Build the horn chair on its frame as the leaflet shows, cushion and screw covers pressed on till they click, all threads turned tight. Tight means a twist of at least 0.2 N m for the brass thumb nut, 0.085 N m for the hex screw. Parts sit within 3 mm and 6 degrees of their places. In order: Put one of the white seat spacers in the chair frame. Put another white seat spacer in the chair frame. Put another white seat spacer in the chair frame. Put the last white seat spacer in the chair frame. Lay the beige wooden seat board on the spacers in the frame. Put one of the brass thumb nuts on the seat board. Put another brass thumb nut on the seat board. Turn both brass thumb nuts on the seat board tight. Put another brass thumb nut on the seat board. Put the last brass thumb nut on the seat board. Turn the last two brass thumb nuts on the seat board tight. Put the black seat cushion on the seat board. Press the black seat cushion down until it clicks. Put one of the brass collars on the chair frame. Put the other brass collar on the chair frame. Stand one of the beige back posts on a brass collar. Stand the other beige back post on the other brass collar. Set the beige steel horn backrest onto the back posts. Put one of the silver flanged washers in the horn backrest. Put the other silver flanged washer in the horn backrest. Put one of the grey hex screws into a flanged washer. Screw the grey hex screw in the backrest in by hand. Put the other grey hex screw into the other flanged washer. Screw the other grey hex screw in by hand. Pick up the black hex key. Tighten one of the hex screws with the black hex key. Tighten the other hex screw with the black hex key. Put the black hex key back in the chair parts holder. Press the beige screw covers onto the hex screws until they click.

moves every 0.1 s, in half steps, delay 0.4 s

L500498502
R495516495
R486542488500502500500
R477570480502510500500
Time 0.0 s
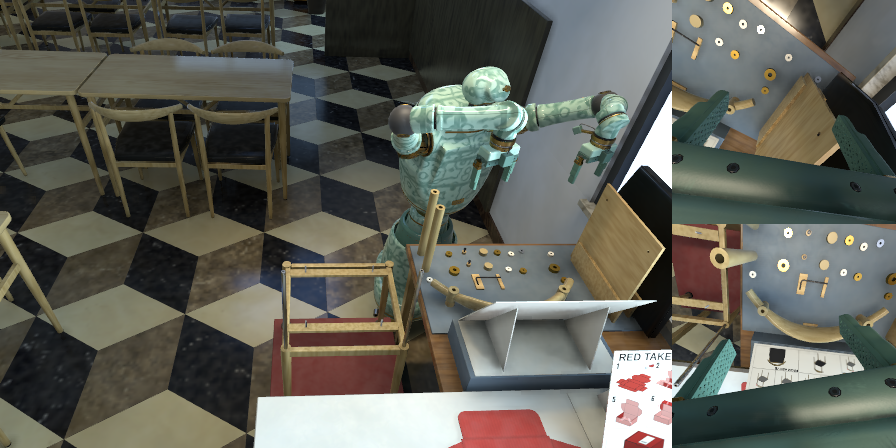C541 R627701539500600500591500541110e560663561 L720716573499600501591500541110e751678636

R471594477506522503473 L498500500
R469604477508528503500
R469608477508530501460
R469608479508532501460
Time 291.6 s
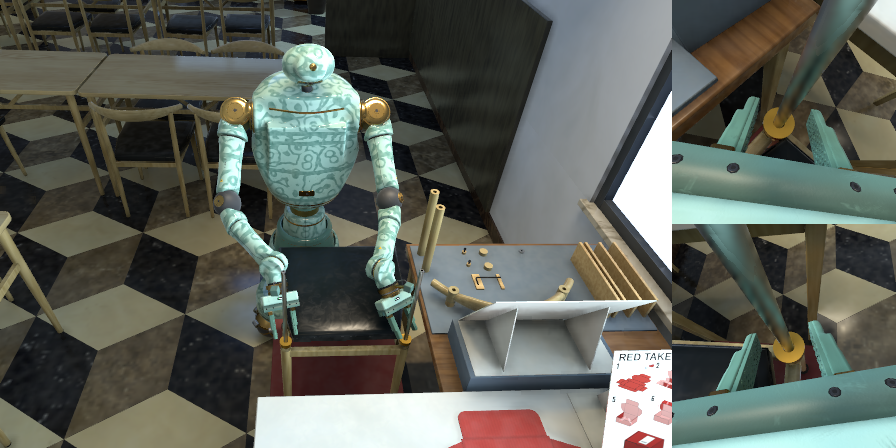C541 R479802470522567429404501471051e423749564 L573802475542568439417500444051e562749578

R486432538 L479442529
R484414542 L476432539500500500497
R478404541500496500500 L483428548502514500500
R470400540500488500500 L489430559502532500500
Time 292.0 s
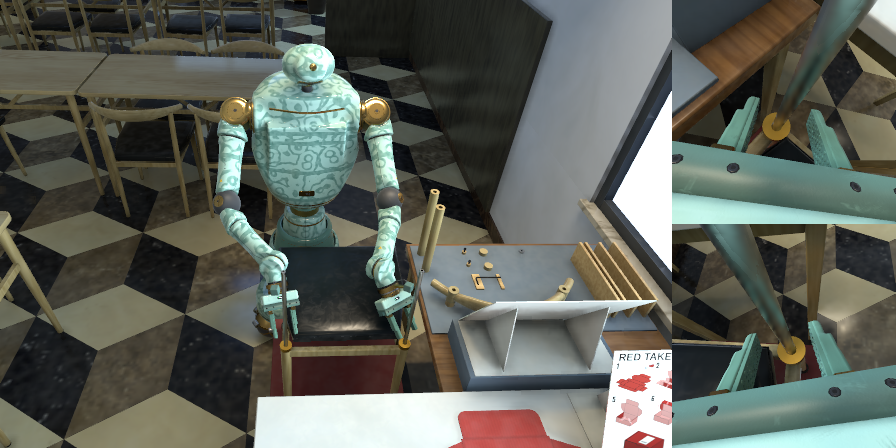C541 R479799472522567429404501471051e419750566 L573800476542567439417500444051e563751581

R463398543500478500500 L495438574502538500500
R460400549500472500500 L497450585504534501500
R458404550500466500500e414454509 L499462591506526501500
R456406552500464500500 L500468595506518501500
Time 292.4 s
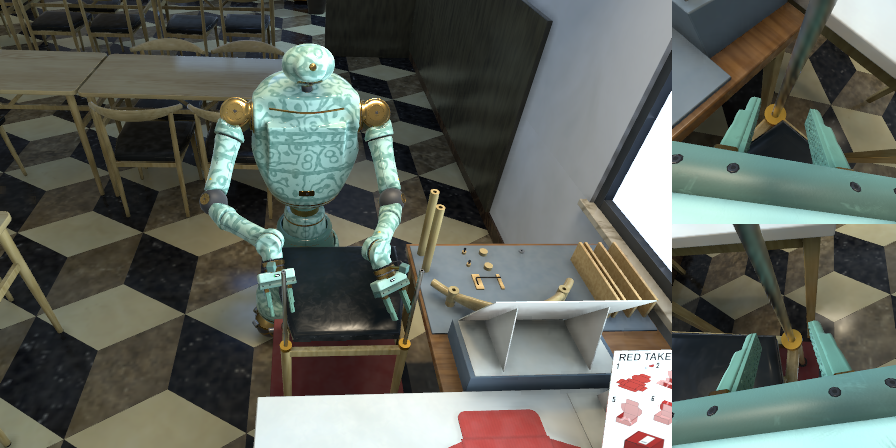C541 R475781481524567429405501469051e405748567 L568786485537568436413500450048e571757591

R456406554500466500500 L502472595506512501500
R455406556502470500500 L502474593e531506565
R460422549502476500500 L504480580504504501500e520504556
R468440536502482500500 L503486559
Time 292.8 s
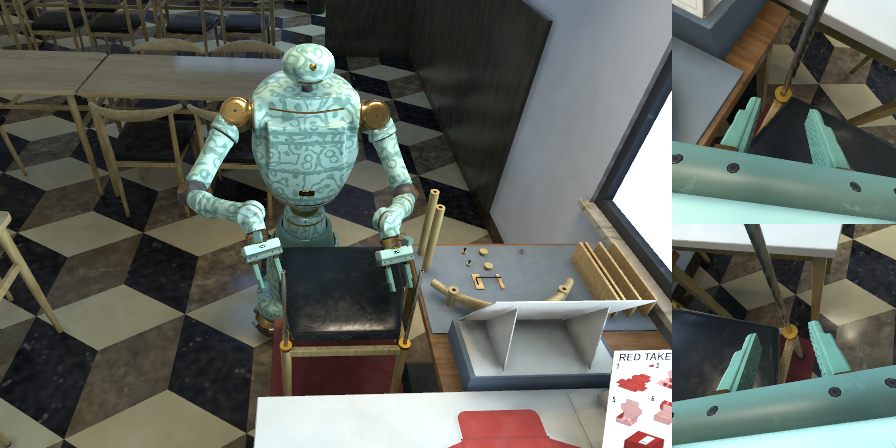C541 R466760491538566436414500449051e386738570 L568775504521569431404500471048e584760607

R483464520 L501494535
R493486507500496498500
L502500502
hold
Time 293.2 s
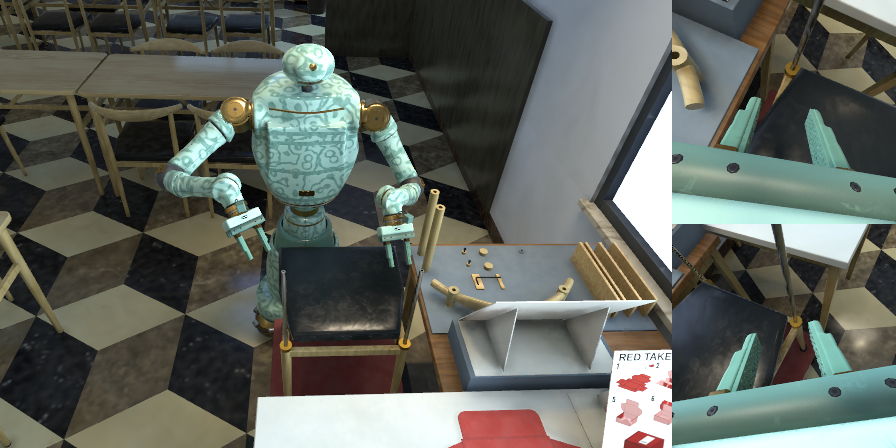C541 R457742503550567445426500433051e373727574 L568770522517571432403500476048e589760619

hold
B499496504
B497487513
B494476523
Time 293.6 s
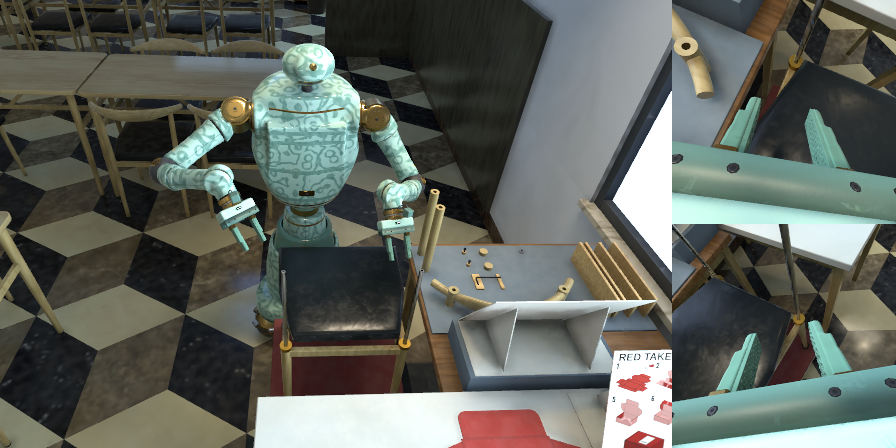C541 R456739504552566446428501431051e372726575 L568769525517571432403501476048e590760620

B492466532
B491460538
B491457540
B491459538
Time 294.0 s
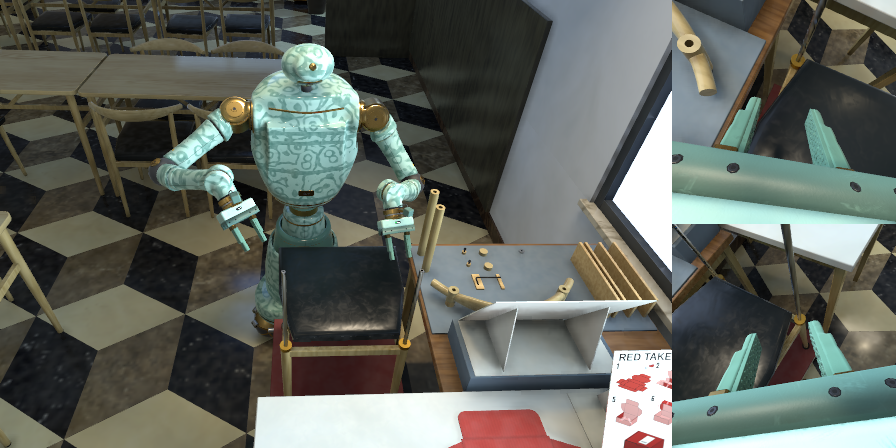C541 R456739504553567448430501429051e369726571 L568770528519572433404500474048e585760625

B492464534
B494473526
B496484516
hold
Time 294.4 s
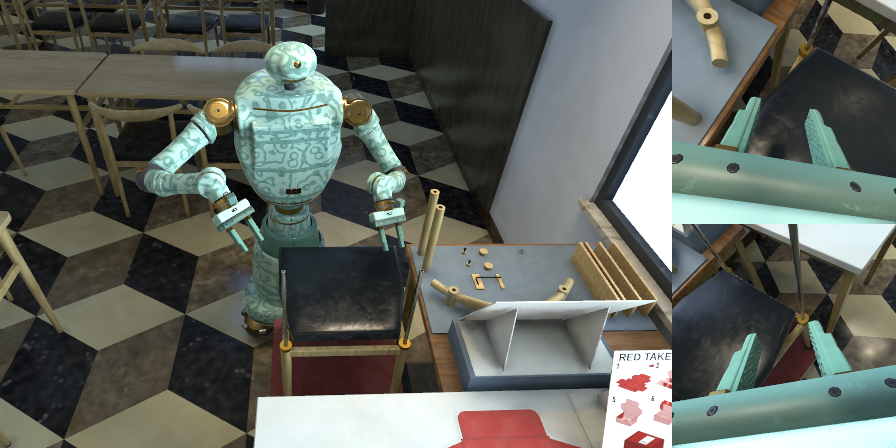C541 R454739503559566454438501421051e360726560 L563769540526571435407501463048e569760638

hold
hold
hold
L513472508500502500500
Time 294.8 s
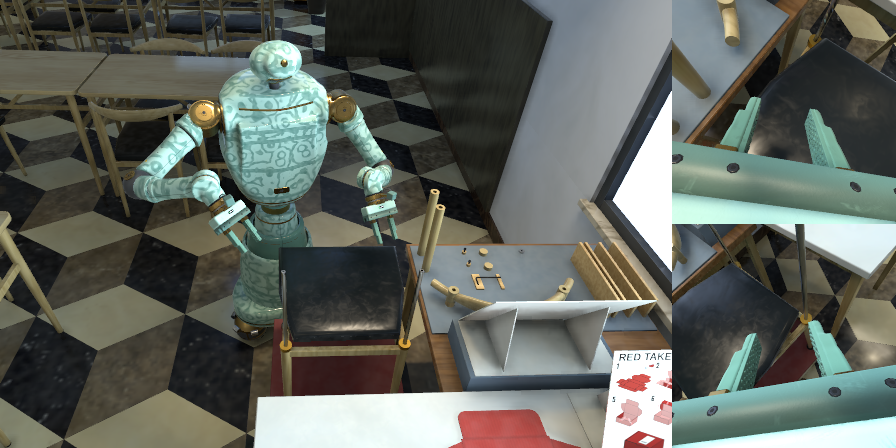C541 R453739503562566458444501417051e357726555 L560769546531571437410501457048e561760644

L530446519500506500500
L543424525502510500500
L550410528504512501500e556450504
L554402530504514503500e559440509
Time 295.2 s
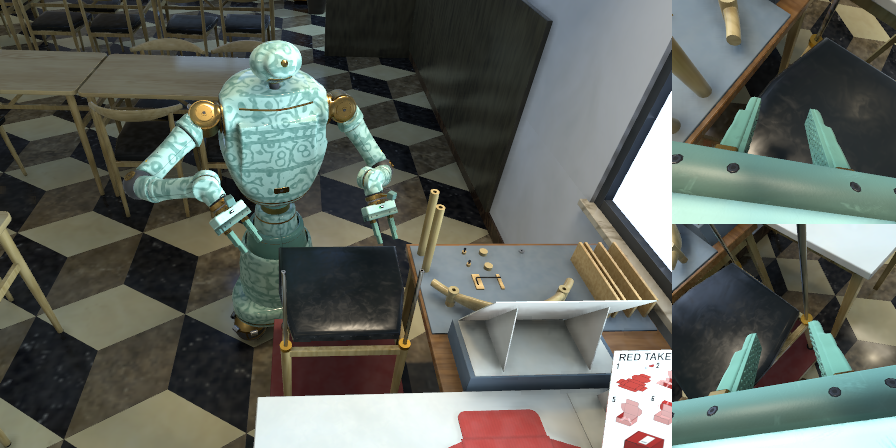C541 R453739503562566458444501417051e357726555 L560769546530572437410501457048e563760644

L556402533506516503500e565428514
L557404535508518501500e562418517
L559404535510520501500e558410519
L559408537516522504500e554402518
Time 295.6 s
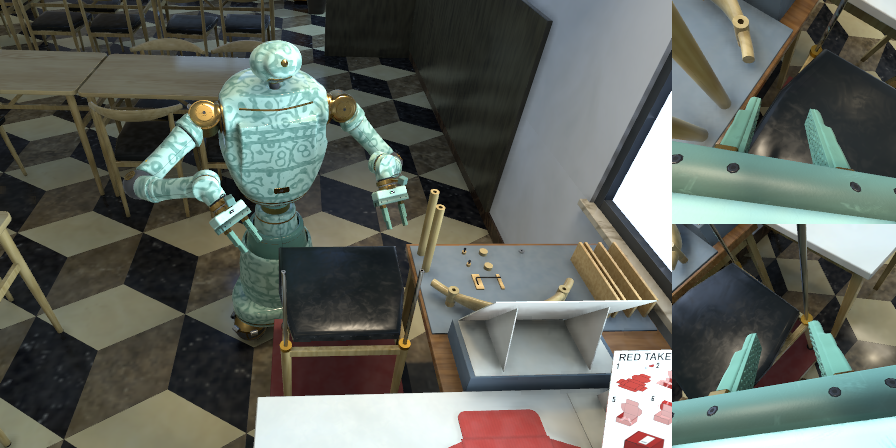C541 R454739503562566458444501417051e357726555 L570752552525572436407501464048e574749646

L561416539523524506500e548394515
L568434547538524506500e540384504
L567460551547522507500e526402486
L549500540538514506500e512448490
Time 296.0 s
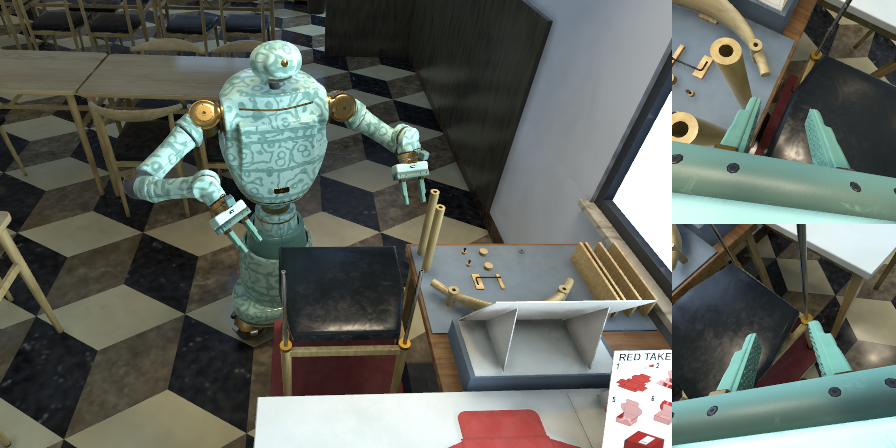C541 R454739503562566458444501417051e357726555 L582731559515577438403501478048e587730649

L525534520520506503500e502492500
L507532507508502501500e499506504
hold
hold
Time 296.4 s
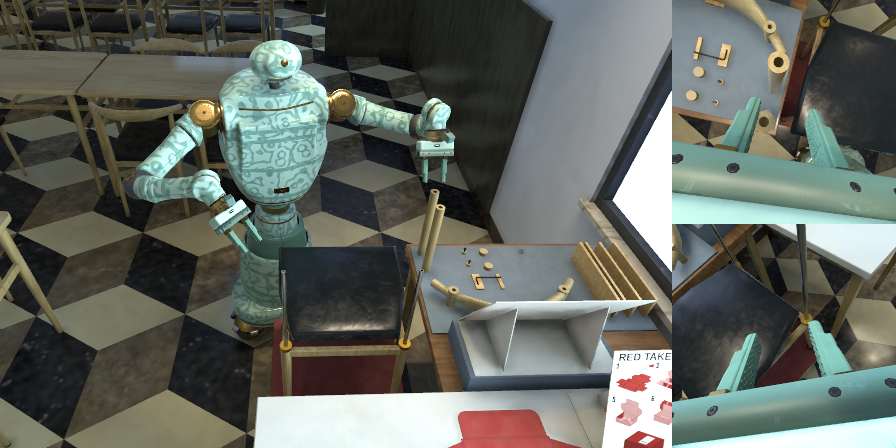C541 R454739503562566458443501418051e357725555 L597719568502592460400500494048e593711649

hold
L498526500
L496554499
L496560501
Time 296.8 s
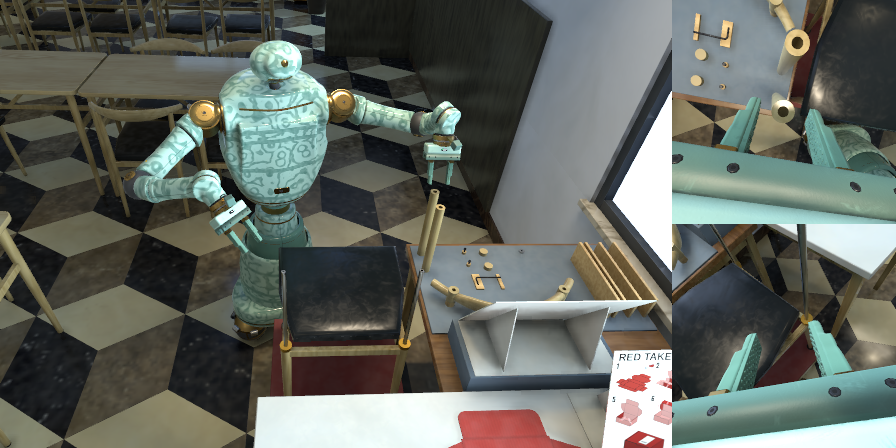C541 R454739503562566458444501417051e357726555 L599724570501594466400500496048e593712649

L498552502
L500548500
L500544500e490534502
L500526500e492524499
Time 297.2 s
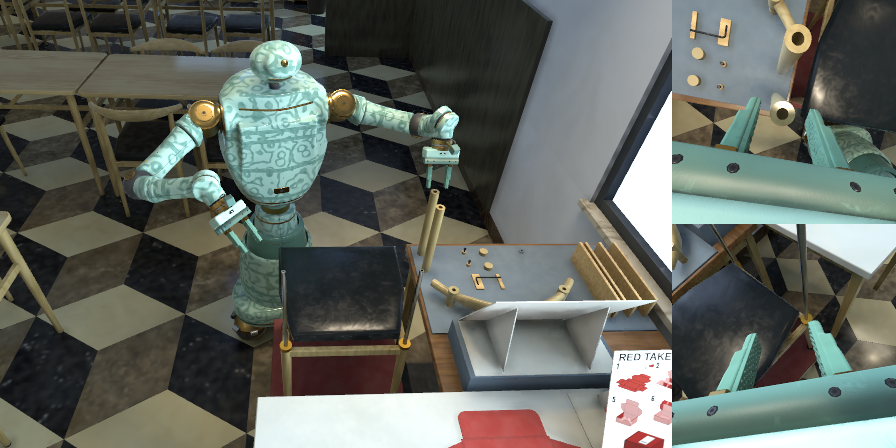C541 R454739503562566458444501417051e357726555 L598732570501594466400500496048e592717652

L500508502500500498460
L498498502500500498460
L498498502500500500469
L500498500
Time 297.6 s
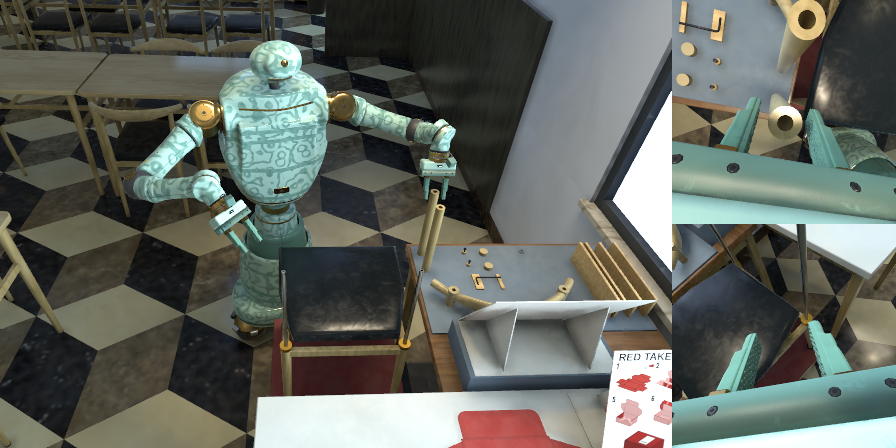C541 R454739503562566458444501417051e357726555 L598742570501594466400500496048e590723653

L500494500
R498492502 L500470500
R498482502 L500444502
R494476499500502500500 L500426502
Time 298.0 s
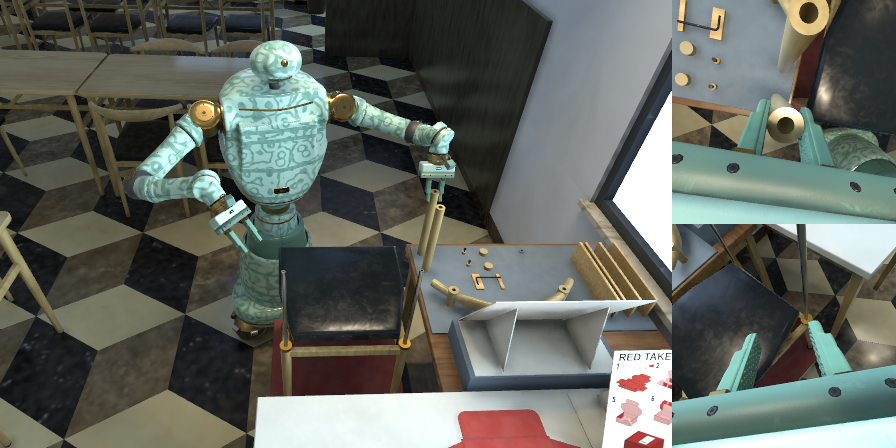C541 R454739503562566458444501417051e357726555 L598742570501594466400500496029e590723653

R488476498500504500500 L498420500
R479476495500508500500 L493418493500496500500
R469480491500512500500 L483422481500490500500
R461490490500514500500 L460438454498478500500
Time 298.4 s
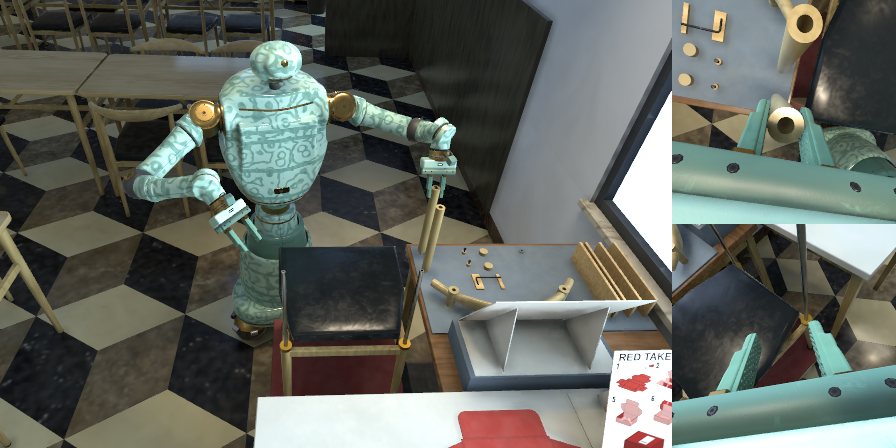C541 R454737503562566458443501418051e357724554 L598735570501594466400500496029e592716652

R455500489500516500500 L440456426498470500500
R455508489500514500500 L430472413498470500500
R455514489500512500500 L427482410498476500500
R459516492500510500500 L424490412498482500500
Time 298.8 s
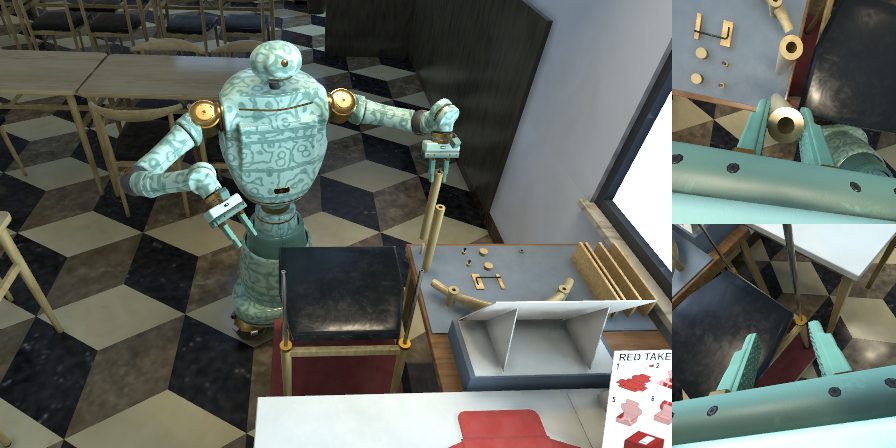C541 R448733501559566454438501422051e353721556 L595718567503594467400500490029e593707642

R461516492500510500500 L424496412498486500500
R463516492500508500500 L424500412498490500500
R467516493500506500500 L424504412498492502500
R473514494500504500500 L424506412498494502500
